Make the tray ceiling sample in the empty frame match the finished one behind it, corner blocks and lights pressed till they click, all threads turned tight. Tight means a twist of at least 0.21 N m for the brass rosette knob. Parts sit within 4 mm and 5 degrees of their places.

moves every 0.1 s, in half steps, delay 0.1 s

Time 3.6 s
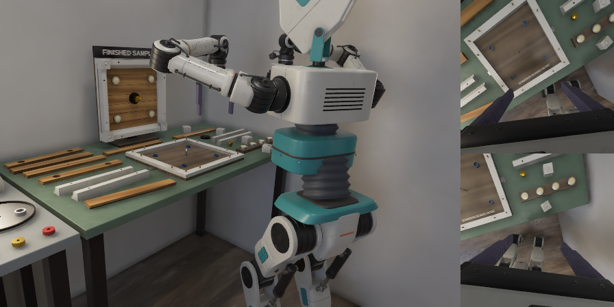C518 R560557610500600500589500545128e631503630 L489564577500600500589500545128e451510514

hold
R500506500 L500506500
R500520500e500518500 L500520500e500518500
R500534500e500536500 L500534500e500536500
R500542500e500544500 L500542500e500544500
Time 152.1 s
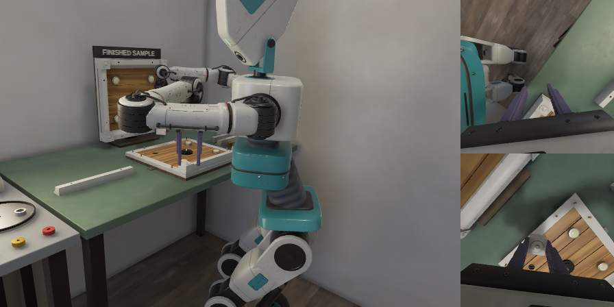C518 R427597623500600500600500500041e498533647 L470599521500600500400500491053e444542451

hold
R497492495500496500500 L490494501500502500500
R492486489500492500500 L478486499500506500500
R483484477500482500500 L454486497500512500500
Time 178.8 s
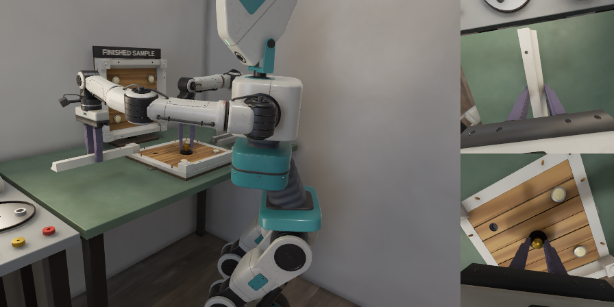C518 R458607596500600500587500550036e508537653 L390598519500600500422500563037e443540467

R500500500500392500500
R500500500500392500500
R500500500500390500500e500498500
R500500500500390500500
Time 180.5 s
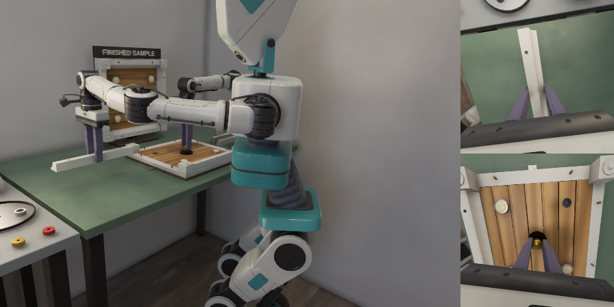C518 R458607597500600500440500580026e508538653 L390599519500600500422500563037e443540467

R500500500500592500500
R500500500500610500500e502492500
R502500498500610500500
R502500498500610500500
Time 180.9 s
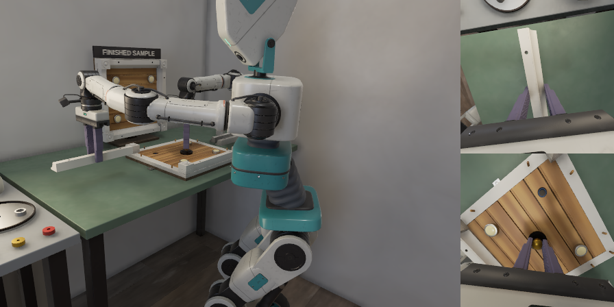C518 R458607597500600500507500600026e508537653 L390599519500600500422500563037e443540467

R502500498500608500500
R500500498500608500500
R500500498500610500500e500494500
R500500498500610500500
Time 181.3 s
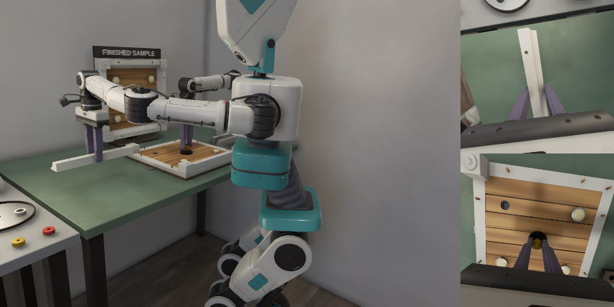C518 R458607597500600500584500554026e508537653 L390598519500600500422500563037e443540467

R501500496500610498500
R501500496498610498500
R501500496498608500500e502496500
R501500496500608500500
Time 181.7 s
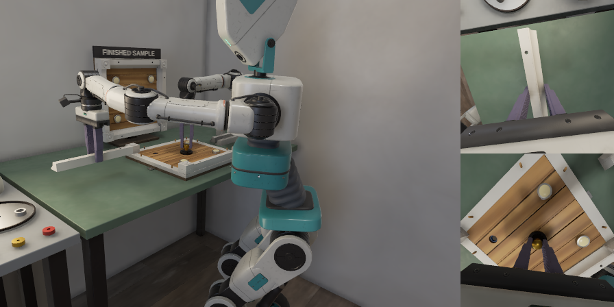C518 R458607597500600500599500484026e508536653 L390599519500600500422500563037e443540467

R499500496500610500500
R499500496498610500500e498496498
R499500496498610500500
R498500498500610500500
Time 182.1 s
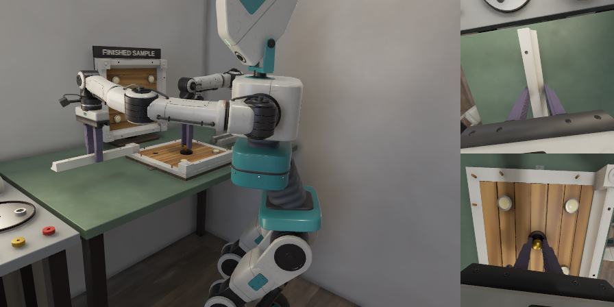C518 R459607597501600500555500416026e508536653 L390598519500600500422500563037e443540467

R498500498500610500500
R498500498500610502500e502494500
R498500498500608502500
R498500498500608500500
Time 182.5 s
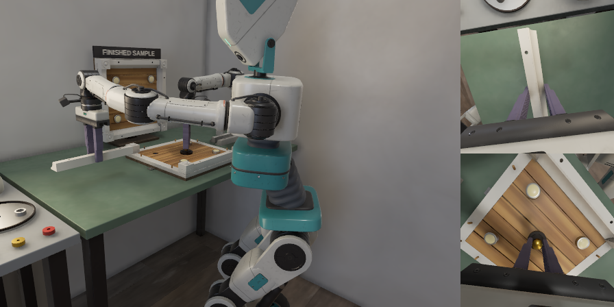C518 R459607597500600500476500403026e508535653 L390598519500600500422500563037e443540467

R498500498500610500500
R498500500500610500500e498496498
R498500500500610500500
R498500500500610500500
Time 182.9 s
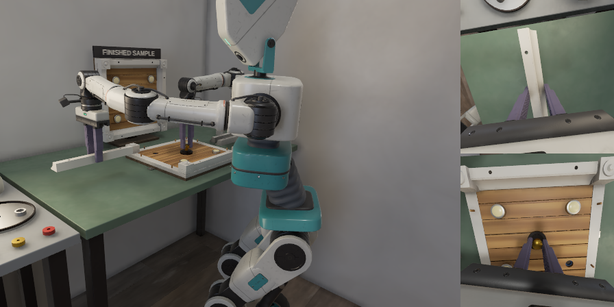C518 R458607597500600500412500453026e508535653 L390599519500600500422500563037e443540467

R498500500500610500500e498494498
R498500500500610500500
R500500500500602500510
R500500500500564500500
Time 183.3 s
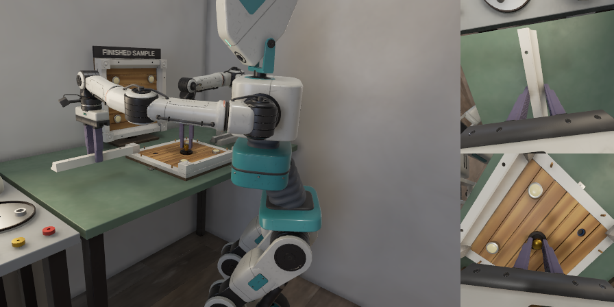C518 R458607597500600500405500531026e508534653 L390598519500600500422500563037e443540467

hold
hold
hold
hold
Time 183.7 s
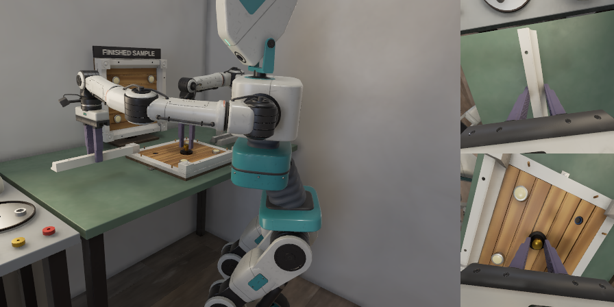C518 R458607597500600500408500540036e508534653 L390598519500600500422500563037e443540467

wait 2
R500500500500454500500
R500500500500408500500e500496500
R500500500500392500500
R500498500500392500500
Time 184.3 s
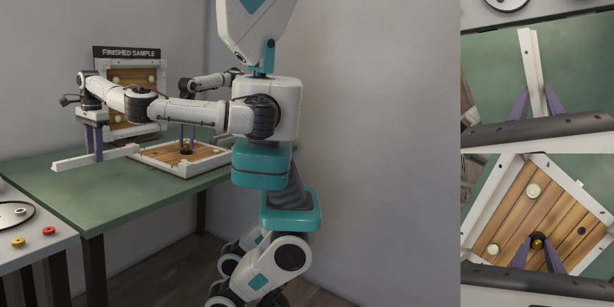C518 R458607597500600500400500497036e508534653 L390598519500600500422500563037e443540467

R500500500500392500500
R500500500500390500500
R500500500500390500500e502500502
R500500500500390502500
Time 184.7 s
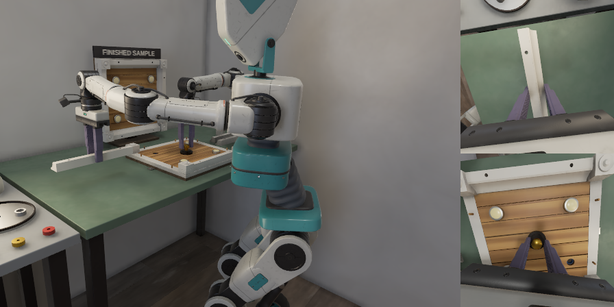C518 R458607597501600500435500424036e508535653 L390599519500600500422500563037e443540467

R500500500500390502500
R500500500500390500500
R500500500500392500500e500498500
R500500500500392500500
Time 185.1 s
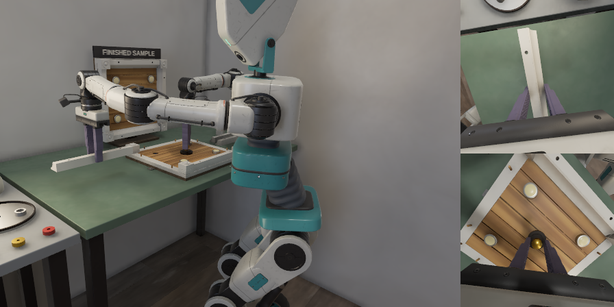C518 R458607597500600500522500402036e508536653 L390598519500600500422500563037e443540467

R500500500500390500500
R500500500500390500500
R500500500500392500500e500502500
R500500500500392500500
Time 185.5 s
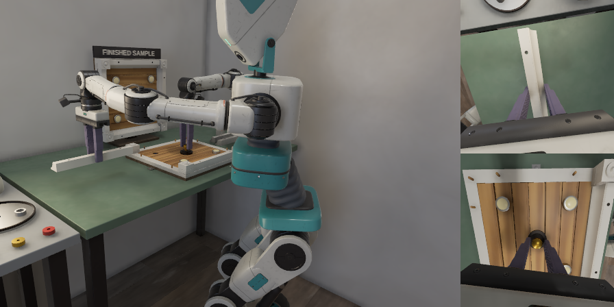C518 R458607597500600500587500450036e508536653 L390598519500600500422500563037e443540467

R500500500498390500500
R500500500498390500500e502498500
R500500500500390500500
R500500500500390500500
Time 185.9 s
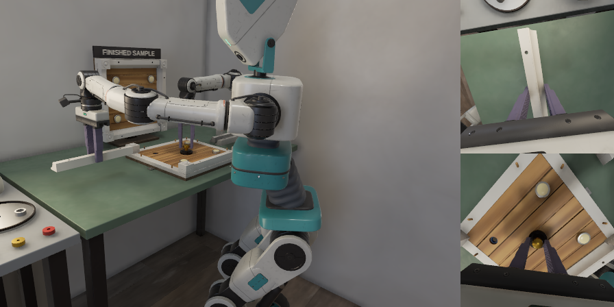C518 R458607597500600499598500520036e508537653 L390599519500600500422500563037e443540467

R500500500500392500500
R500500502500392500500e500498500
R502500500500390500500
R500500500500390500500
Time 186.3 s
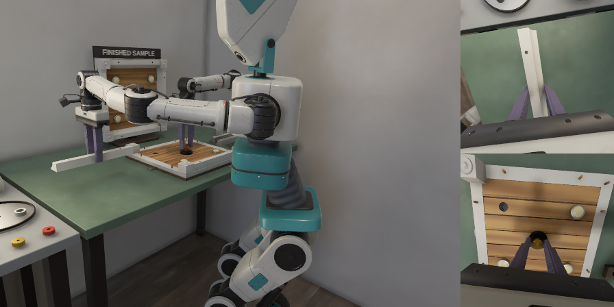C518 R458607597500600500551500586036e508537653 L390598519500600500422500563037e443540467

R500500500500390500500
R500500500500390500500e502500502
R500500500500392502500
R500500500500400502500
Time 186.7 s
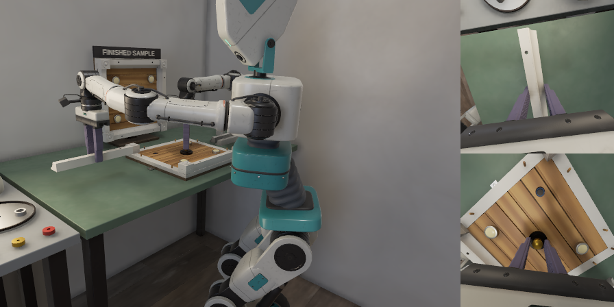C518 R458607597500600500471500596036e508538653 L390598519500600500422500563037e443540467

R500500500500436500500
hold
hold
R500500500500500500480
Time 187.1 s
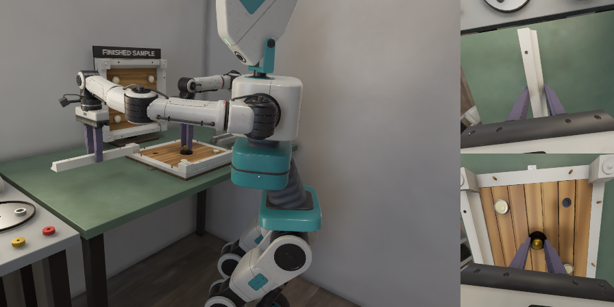C518 R458607597500600500437500578036e508538653 L390598519500600500422500563037e443540467

hold
hold
hold
hold
hold
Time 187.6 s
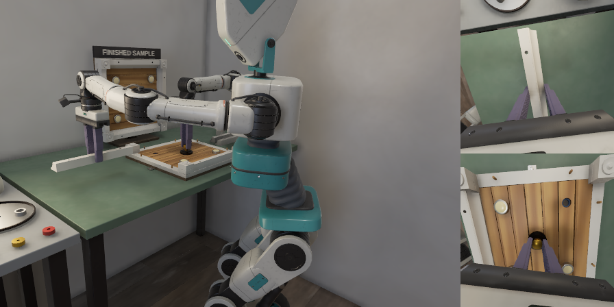C518 R458607597500600500437500578026e508538653 L390598519500600500422500563037e443540467

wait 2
R500500500500546500500
R500500500500592500500e502490500
R500500500500608500500
R500500498500610500500
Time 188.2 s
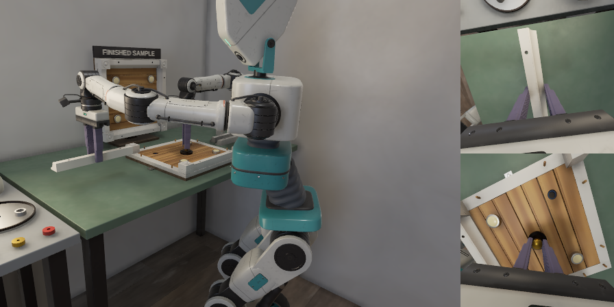C518 R458607597500600500497500600026e508537653 L390599519500600500422500563037e443540467

R502500498500610500500
R502500498500608500500
R500500498500608498500e496492497
R500500498500610498500
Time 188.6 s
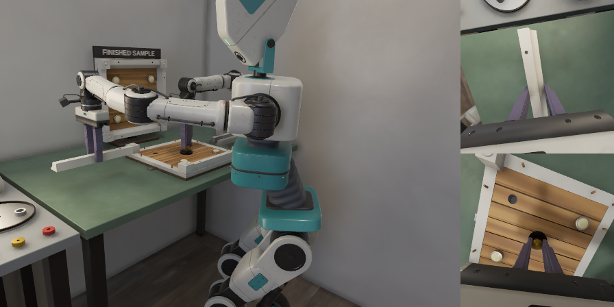C518 R458607597500600500564500577026e508537653 L390598519500600500422500563037e443540467

R500500498500610500500
R501500496500610500500
R501500496500610500500
R501500496498608500500e498496498
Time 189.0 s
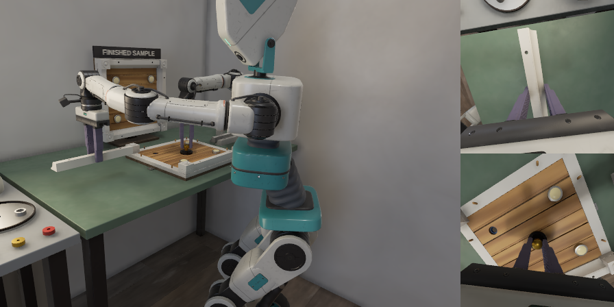C518 R458607597500600500600500504026e508537653 L390598519500600500422500563037e443540467

R501500496498608500500
R499500496498610500500
R499500496498610500500e498494498
R499500496498610500500
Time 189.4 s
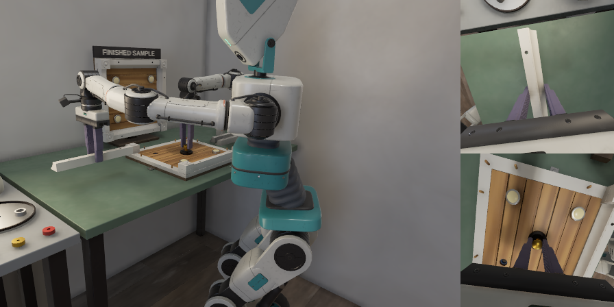C518 R459607597500600500571500429026e508536653 L390599519500600500422500563037e443540467

R498500498498610500500
R498500498500608500500
R498500498500608500500
R498500498500610500500e500494500
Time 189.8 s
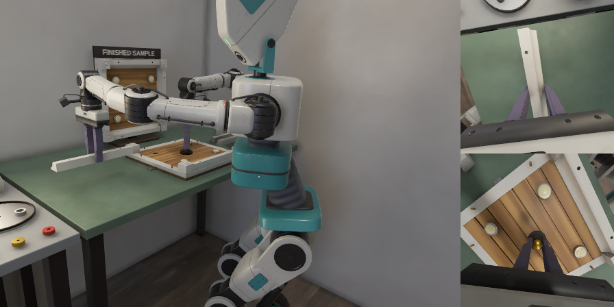C518 R459607597501600500496500400026e508536653 L390598519500600500422500563037e443540467

R498500498500610500500
R498500498500610500500
R498500500500610500500
R498500500500610500500e502490500
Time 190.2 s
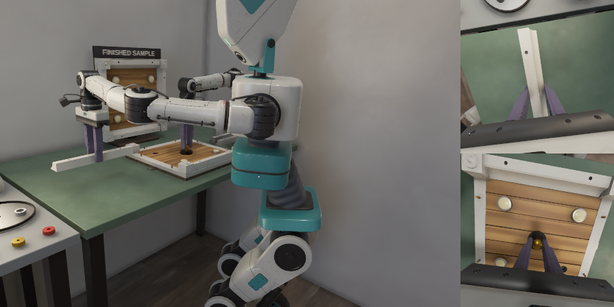C518 R458607597500600500417500444026e508535653 L390598519500600500422500563037e443540467

R498500500500610500500
R498500500500608500500
R498500500500608500500
R500500500500602500510
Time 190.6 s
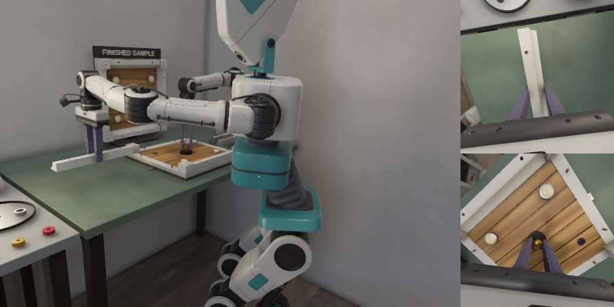C518 R458607597500600499401500513026e508534653 L390598519500600500422500563037e443540467

R500500500500564500500
R500500500500522500500
hold
hold
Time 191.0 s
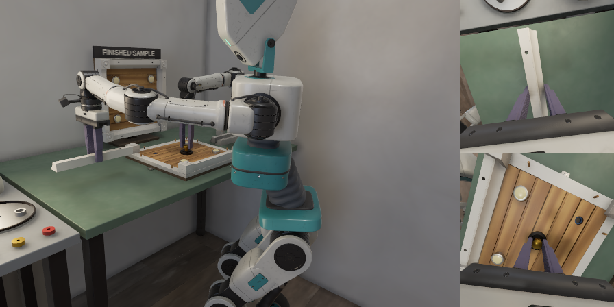C518 R458607597500600499408500540036e508535653 L390598519500600500422500563037e443540467

hold
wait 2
R500500500500456500500
R500500500500412500500e498494498
R500500500500396500500
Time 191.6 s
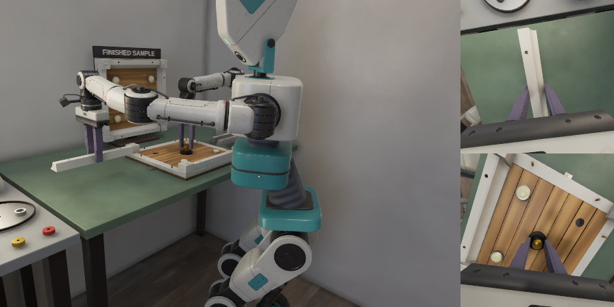C518 R458607597500600499402500518036e508534653 L390598519500600500422500563037e443540467

R500500500500396500500
R500500500500396500500
R500500500500394502500
R500500500500394502500e498500498
